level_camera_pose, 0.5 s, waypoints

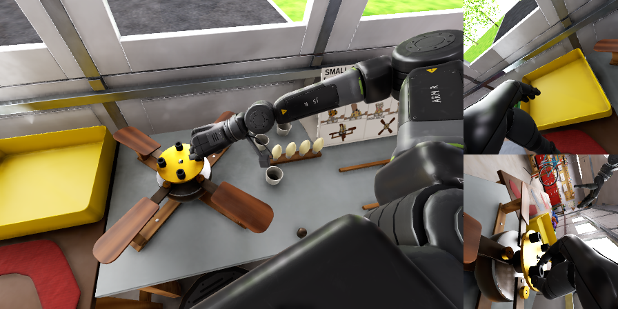R -96 473 361, -44 83 34, -82 -22 -53, 5, tips 15 33 124, 16 62 125, 7 44 62, -10 43 56, -22 42 51. L -522 319 160, 0 100 0, 47 0 -88, 96, tips 15 12 123, 21 -106 124, 4 -106 125, -13 -107 122, -28 -104 102. Base. Head -28 52. Camera 643, 0 79 61, 100 0 0
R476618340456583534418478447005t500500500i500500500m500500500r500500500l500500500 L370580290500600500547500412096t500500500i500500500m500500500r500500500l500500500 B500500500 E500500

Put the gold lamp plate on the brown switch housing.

R476620340456583534418478447000t506534484i507465481 E501500
